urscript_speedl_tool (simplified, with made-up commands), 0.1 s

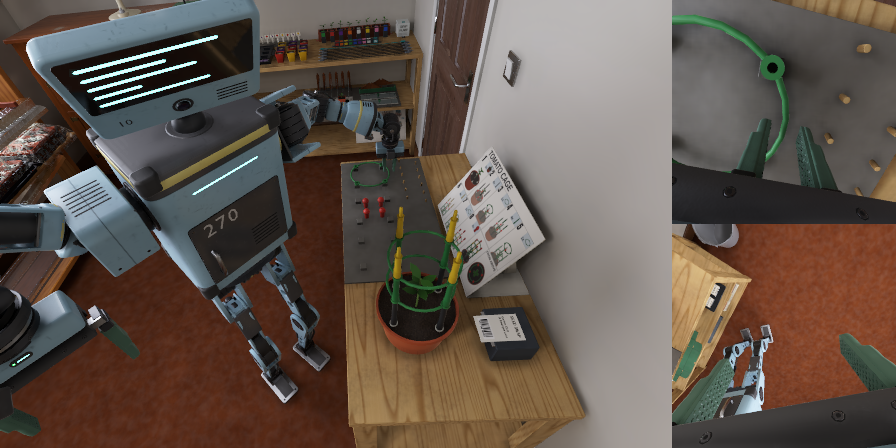R -348 414 153, 3 100 -2, -70 0 -72, 110. L 150 926 1205, 0 100 0, 100 0 0, 28. Base. Camera 973, -6 72 69, 100 9 0

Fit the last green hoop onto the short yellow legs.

right: speedl(in_tool([0.000, 0.000, 0.000, 0.00, 0.00, 0.00]), a=5)
right: rq_move(0)
left: speedl(in_tool([0.001, -0.001, 0.050, 0.00, 0.00, 0.00]), a=5)
left: rq_move(191)
set_base([0.000, 0.000, 0.00])
